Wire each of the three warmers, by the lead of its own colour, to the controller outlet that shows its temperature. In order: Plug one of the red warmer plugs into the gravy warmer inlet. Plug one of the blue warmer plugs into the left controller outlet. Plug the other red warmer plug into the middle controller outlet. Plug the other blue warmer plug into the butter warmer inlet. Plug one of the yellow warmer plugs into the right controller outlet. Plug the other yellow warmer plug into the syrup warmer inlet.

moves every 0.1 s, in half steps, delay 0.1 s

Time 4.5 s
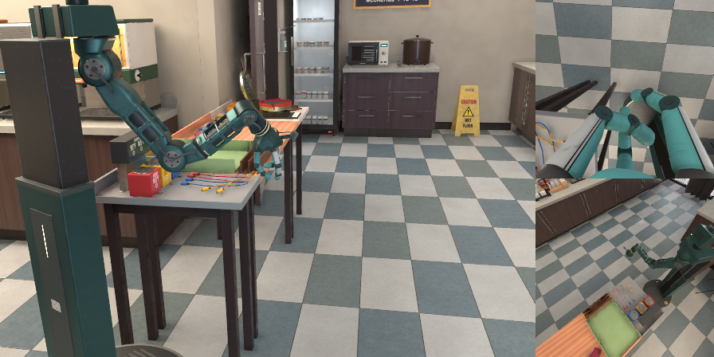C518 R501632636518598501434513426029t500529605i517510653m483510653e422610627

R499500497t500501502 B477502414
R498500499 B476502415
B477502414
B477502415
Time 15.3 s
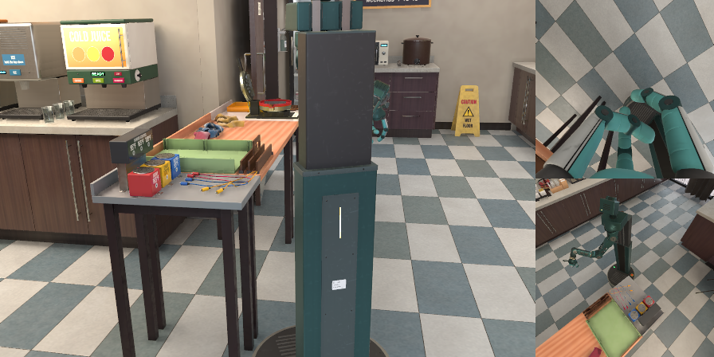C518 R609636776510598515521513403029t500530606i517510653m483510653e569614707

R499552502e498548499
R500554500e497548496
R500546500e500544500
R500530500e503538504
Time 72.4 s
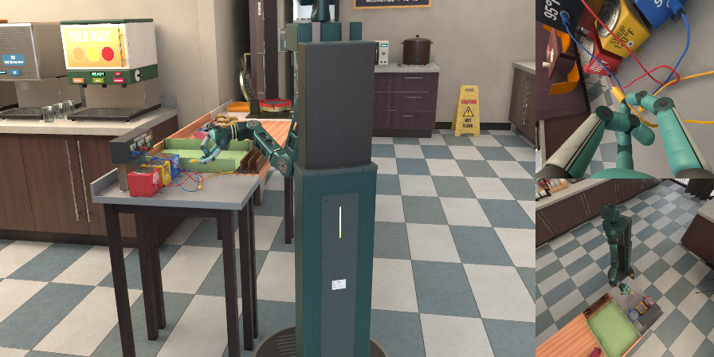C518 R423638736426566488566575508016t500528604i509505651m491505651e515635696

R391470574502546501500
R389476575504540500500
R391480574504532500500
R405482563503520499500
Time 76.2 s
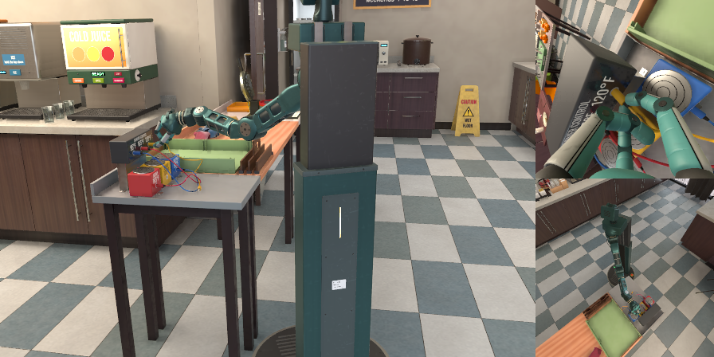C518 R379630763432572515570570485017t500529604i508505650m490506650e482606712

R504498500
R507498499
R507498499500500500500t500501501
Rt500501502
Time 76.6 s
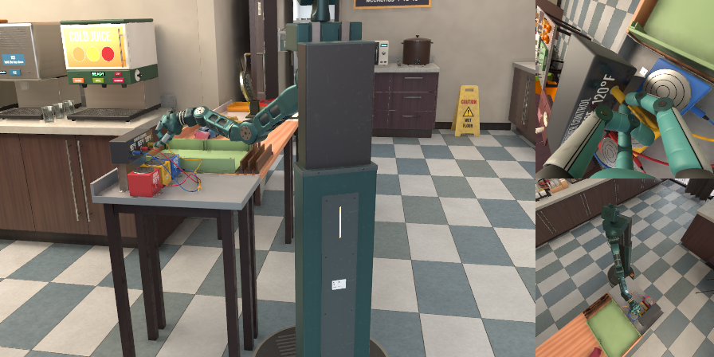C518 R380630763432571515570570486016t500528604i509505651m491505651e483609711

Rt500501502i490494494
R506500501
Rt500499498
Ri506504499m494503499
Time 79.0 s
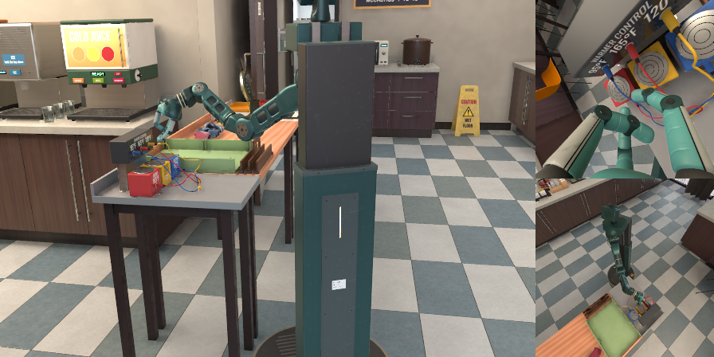C518 R389617728454586479583550525029t500529607i518510652m483510652e479604710

R515506385487444498500
R518508384486444502500
R523510387487444505500
R525508388486444507500
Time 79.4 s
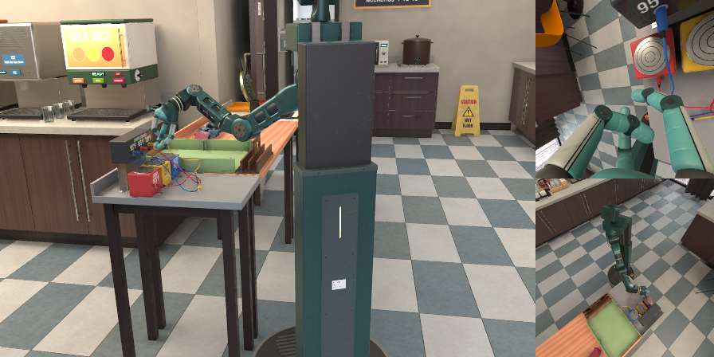C518 R393618704466584457568553551030t500529606i518510652m483510652e476604706

R529508389485446508500
R531508389484448510500
R535510390483448512500
R539510390482448514500
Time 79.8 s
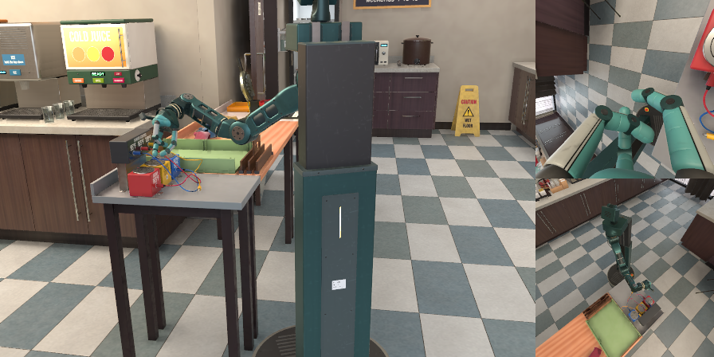C518 R399620681480576439541563566029t500529607i518510652m483510652e475607700

R544510395481450516500
R545510397481452516500
R542508412482456514500
R536506429485464513500
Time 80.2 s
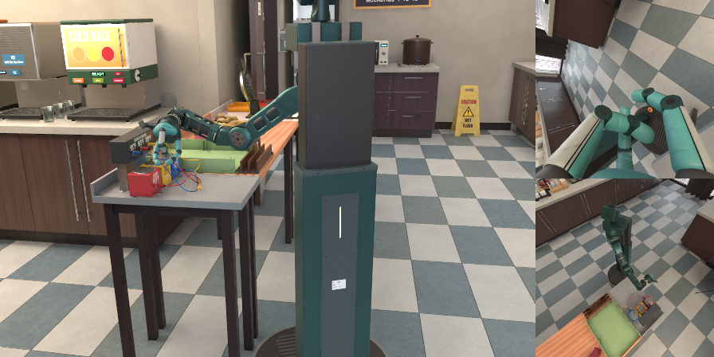C518 R409622660495567426511574566030t500529606i518510652m483510652e474610692

R527504453489474510500
R520504472492482507500
R511500487
hold
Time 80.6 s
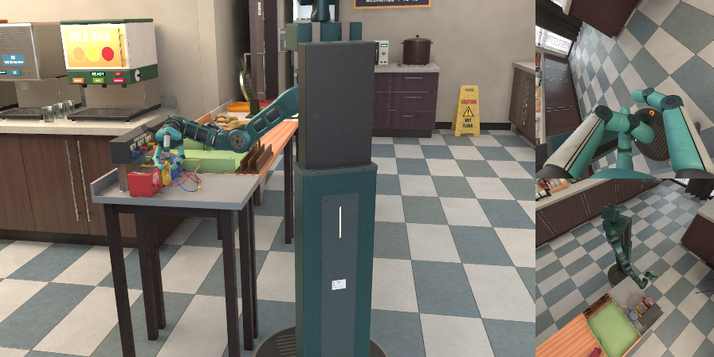C518 R413622653502562422497578562030t500529606i518510652m483510652e473610689

hold
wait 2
B501500494
B502500483
B503500468
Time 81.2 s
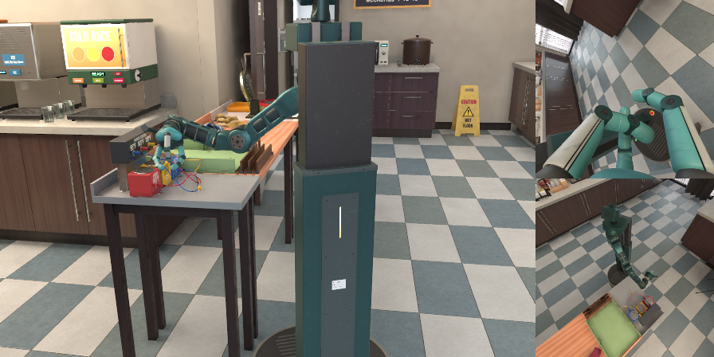C518 R413622654502562422498578562029t500529607i518510652m483510652e474610691

R500500504 B504500455
B505500444
B506500436
R501500503 B507500428
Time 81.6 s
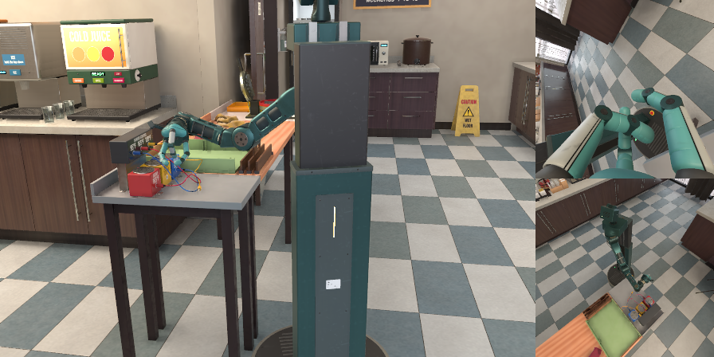C518 R414622673491562422507578562030t500529606i518510652m483510652e480610702

B508499422
B508499419
B508499418
R502498501 B508499419
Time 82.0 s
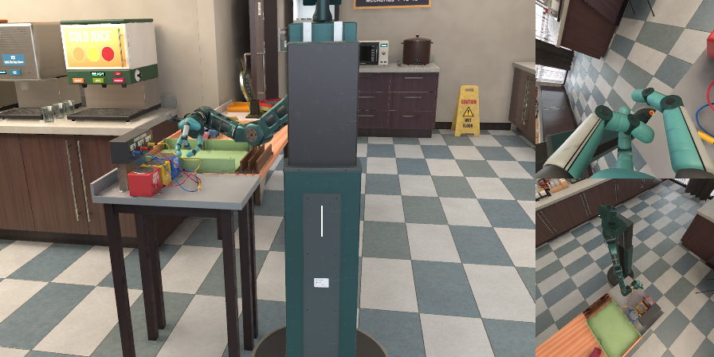C518 R422622703475562426520578559029t500529607i518510652m483510652e493610718

B508499422
B507499427
B506499435
R499500497 B505500444
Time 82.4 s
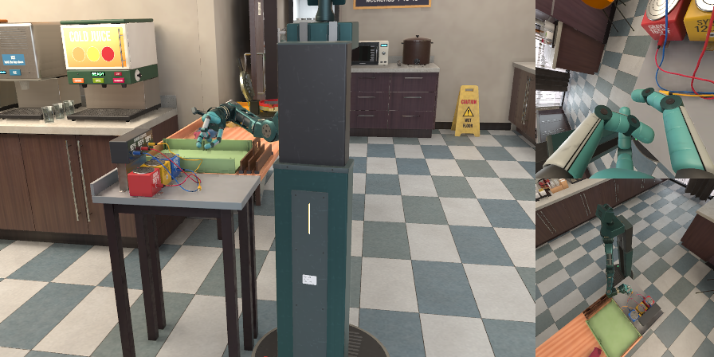C518 R438622734457562434533578552030t500529606i518510652m483510652e509610729

B504500455
B503500467
R499500497 B502500480
B502500494
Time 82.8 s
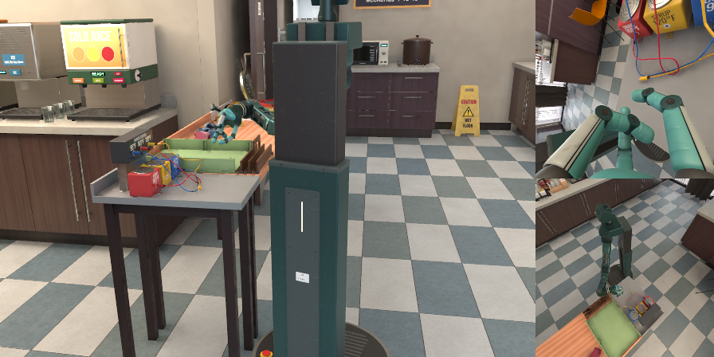C518 R447622744451562439538578549030t500529606i518510652m483510652e517610733

R497500496 B507500508
B516500523
B527501538
R502502505 B537502552
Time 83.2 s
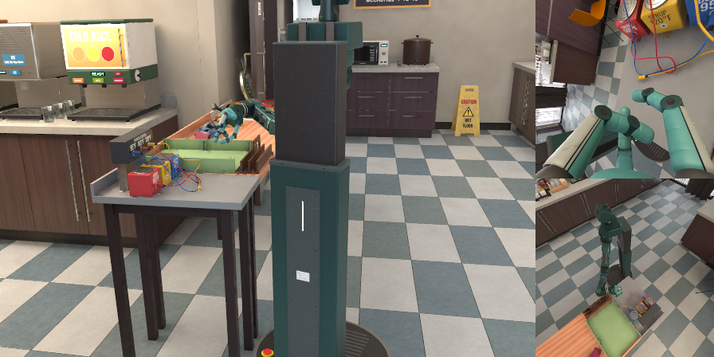C518 R445622744453562437537578550029t500529607i518510652m483510652e515610737

B545502563
R498502504 B551503569
B555504575
B558504580
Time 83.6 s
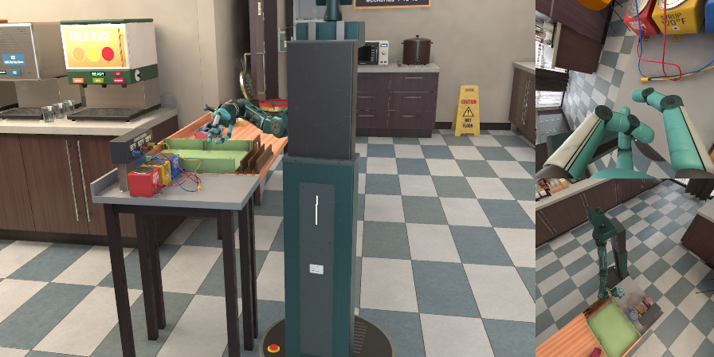C518 R439622743465562430527578556030t500529606i518510652m483510652e509610749

B558504579
R500500500 B556504576
B552504571
B546503562
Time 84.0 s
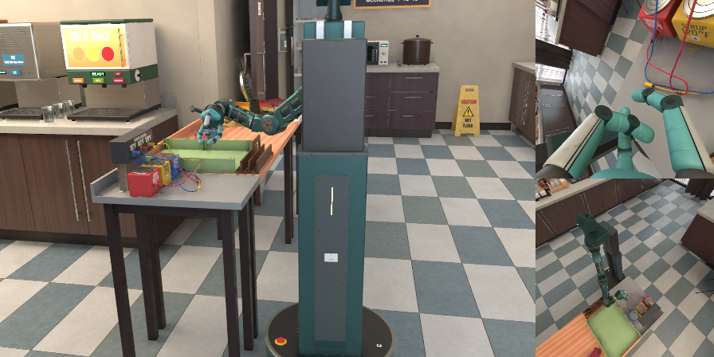C518 R432622740482562424514578560029t500529607i518510652m483510652e499610760

R499500497 B539502552
B529502539
B519501526
R501498498 B509501511
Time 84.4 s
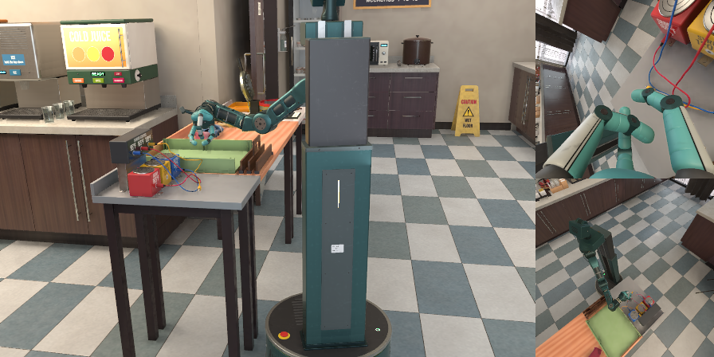C518 R427622737493562422505578562030t500529606i518510652m483510652e492610766

R503498499
hold
hold
hold
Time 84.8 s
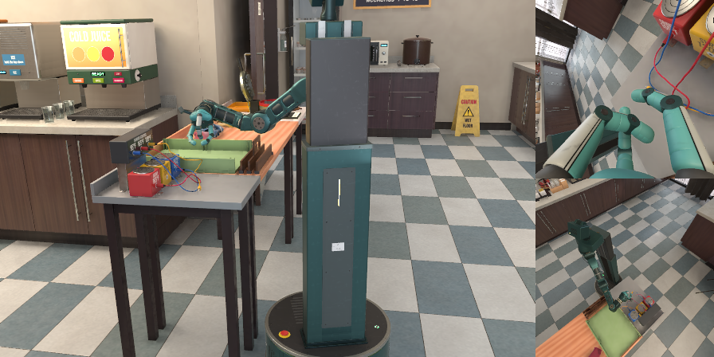C518 R428622737493562422505578562029t500529607i518510652m483510652e492610767

hold
R499516502503500499500 B500500500
R500536500505500498500
R499560497510502498500
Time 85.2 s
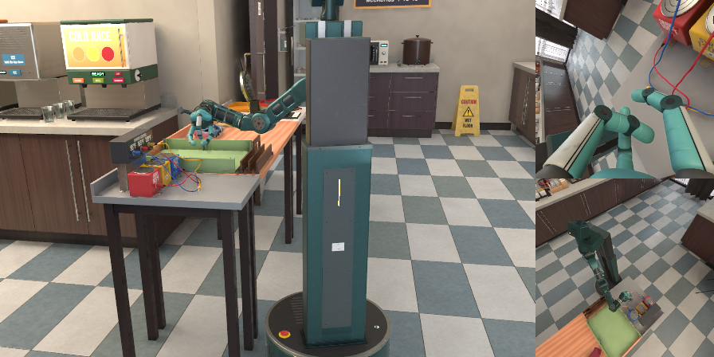C518 R427624738493563423505578563030t500529606i518510652m483510652e492611766

R497578496512504497500
R496594494512504497500
R496598489510504498500
R500590487507506499500
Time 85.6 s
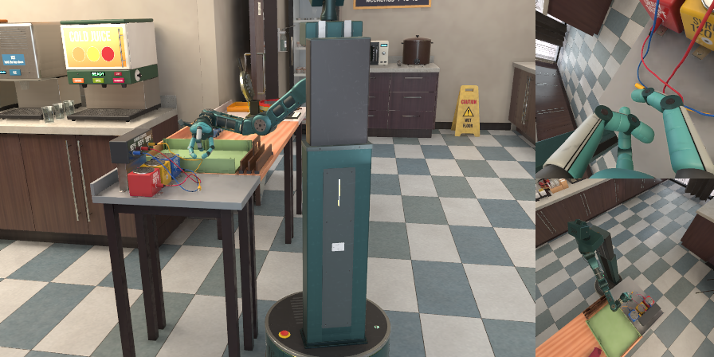C518 R427641737493569428508573568030t500529606i518510652m483510652e493613764

R503572488506506501500
R506548492504506502500
R504532495501504503500
R504516497
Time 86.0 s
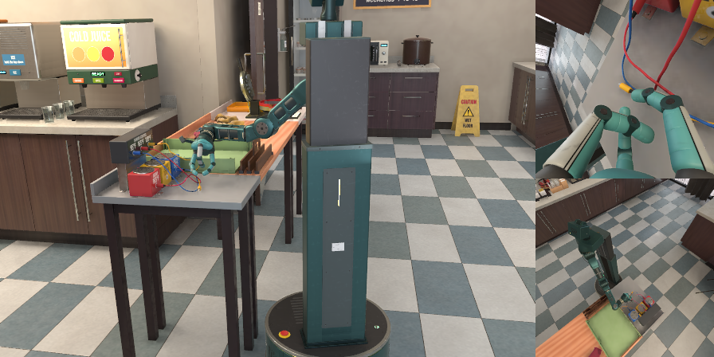C518 R427654734490571430511571570029t500529607i518510652m483510652e495616763

R501508498
R500502500
hold
hold
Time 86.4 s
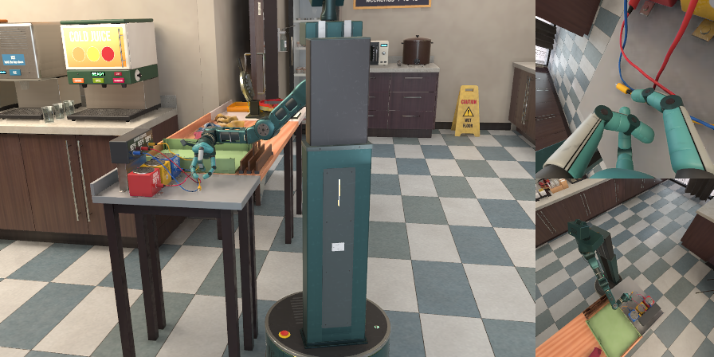C518 R427656734490571430511571570030t500529606i518510652m483510652e496616762

hold
R500508491500502500500
R498518481
R497526474500502500500
R497526474500502500500
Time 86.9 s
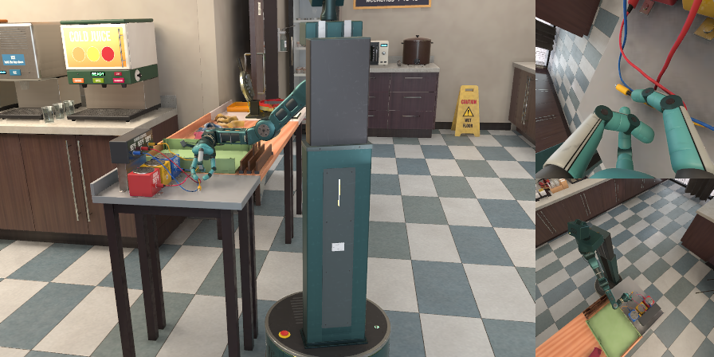C518 R427658732489571430511571570029t500529607i518510652m483510652e496617761

R499526479
R501524485500502500500
R501520489
R501516494
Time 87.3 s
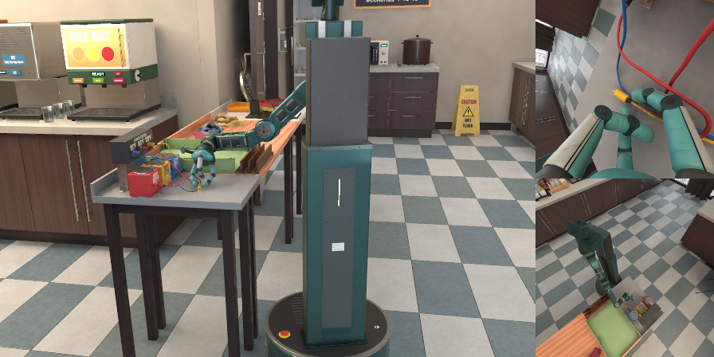C518 R427663728488571430512571570030t500529606i518510652m483510652e496618759

R499510497
R501510498i500500502m498501501
R501510498m497502502
Ri501501503m495503503
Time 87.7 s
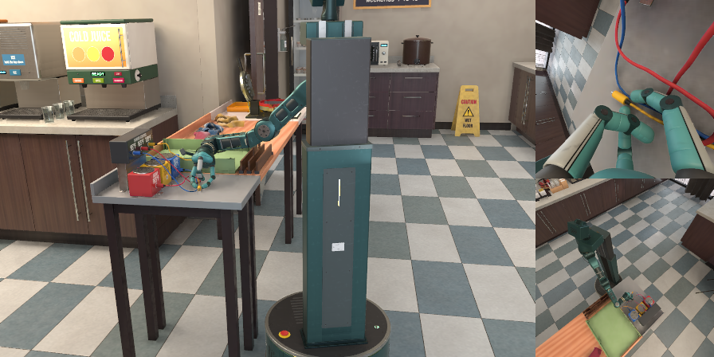C518 R427664728488570430512571569027t500529606i515509652m484509652e495617759

Ri504502503m494504503
Ri506504503m492504504
Ri494496500m507496500
Ri485491491m513492493
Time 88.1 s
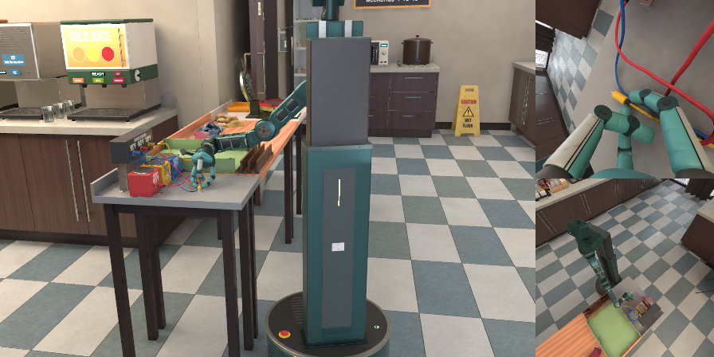C518 R427664728488570430512571569026t500529607i515508653m484509652e495617759

Ri486492491m512493493
Ri493496495m505498497
Ri492497496m503499499
Ri492497496m503499500
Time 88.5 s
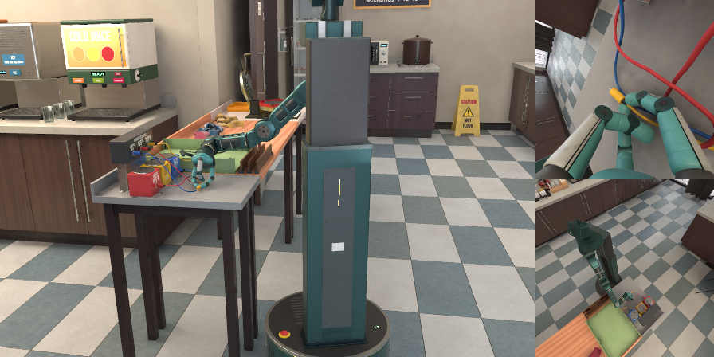C518 R427665727488571430512571570017t500529607i509505650m490506650e495617759

Rt500500498i492497496m503500500
hold
hold
hold
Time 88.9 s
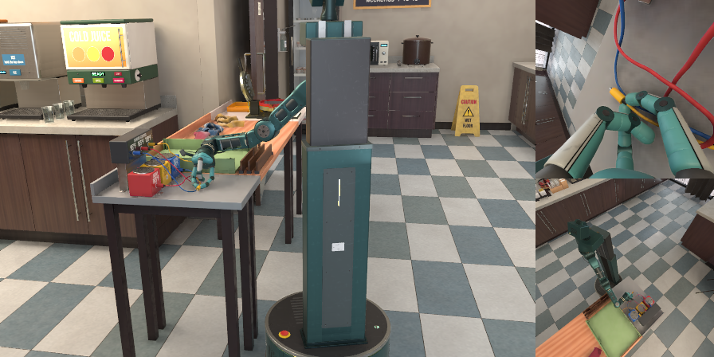C518 R427665727488571430512571570017t500529605i509505650m490505650e495617759

R495492491497506492500
R489482486495514482500
R483466485499526479500t500500501m504497498
R481456489501538483500i492495495m507496497
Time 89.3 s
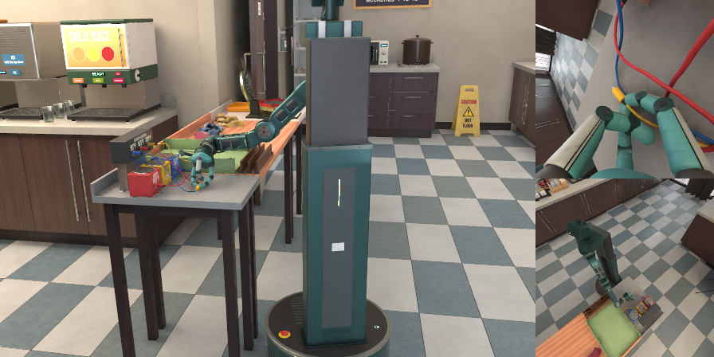C518 R425663726489570430522571567017t500529605i508505650m489506651e497619757

R482450496496552494500t500500502i490495494m509495496
R482450505490562506500i490494493m510494495
R479456516484568515500t500500498m510494495
R470462526482570518500
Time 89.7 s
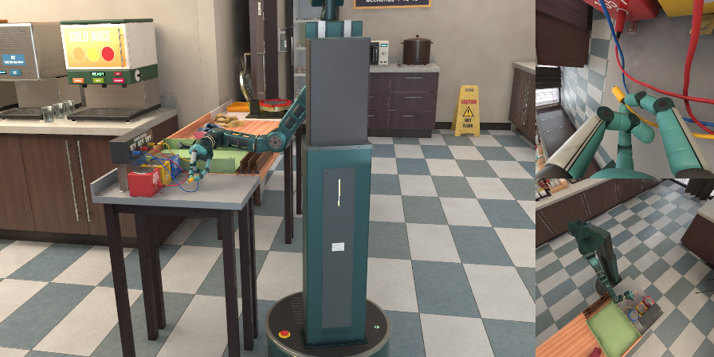C518 R420653726465569436547572552016t500529607i508504649m490506651e514632751

R463468536479570521500
R457472544477568525500
R455476556474566523500
R454480569470562521500
